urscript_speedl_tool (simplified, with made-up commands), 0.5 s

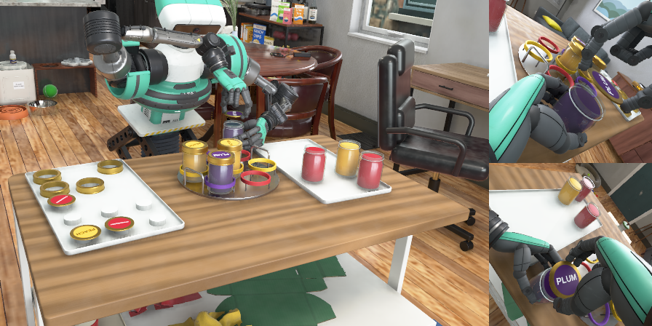R -4 447 1533, 1 100 -1, 82 -1 -58, 60, tips 15 8 125, 24 83 125, 6 83 125, -10 40 64, -21 40 57. L -6 528 1534, -91 25 -33, -33 2 94, 59, tips 16 -11 124, 21 -84 125, 4 -85 125, -12 -85 121, -26 -81 109. Base. Camera 580, 2 37 93, 100 -6 0

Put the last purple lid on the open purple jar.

right: speedl(in_tool([0.002, -0.002, 0.038, -0.01, -0.02, 0.00]), a=5)
right: rq_move(103)
right: set_thumb([0.000, 0.000, 0.000])
right: set_index([0.000, 0.000, 0.000])
right: set_middle([0.000, 0.000, 0.000])
right: set_ring([0.000, 0.000, 0.000])
right: set_little([0.000, 0.000, 0.000])
left: speedl(in_tool([0.000, 0.000, 0.000, 0.00, 0.00, 0.00]), a=5)
left: rq_move(140)
left: set_thumb([-0.003, 0.000, 0.000])
left: set_index([0.000, 0.000, 0.000])
left: set_middle([0.000, 0.000, 0.000])
left: set_ring([0.000, 0.000, 0.000])
left: set_little([-0.003, 0.000, 0.000])
set_base([0.000, 0.000, 0.000])
